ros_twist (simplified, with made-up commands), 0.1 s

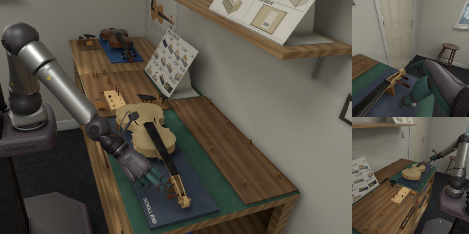R 430 -508 116, 60 -3 -80, 16 -97 16, 96, tips 15 -9 124, 24 103 125, 6 103 125, -10 40 66, -21 40 59. Base. Camera 169 -1175 775, 36 78 -52, 92 -37 8

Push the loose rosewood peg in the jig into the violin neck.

twist: {linear: {x: 0.022, y: -0.003, z: 0.002}, angular: {x: -0.22, y: 0.16, z: 0.61}}
gripper: {position: 0.096}
thumb: {thumb_x: 0.000, thumb_y: 0.000, thumb_z: 0.000}
index: {index_x: 0.000, index_y: 0.000, index_z: 0.000}
middle: {middle_x: 0.000, middle_y: 0.000, middle_z: 0.000}
ring: {ring_x: 0.000, ring_y: 0.000, ring_z: 0.000}
little: {little_x: 0.000, little_y: 0.000, little_z: 0.000}
cmd_vel: {linear: {x: 0.000, y: 0.000}, angular: {z: 0.00}}
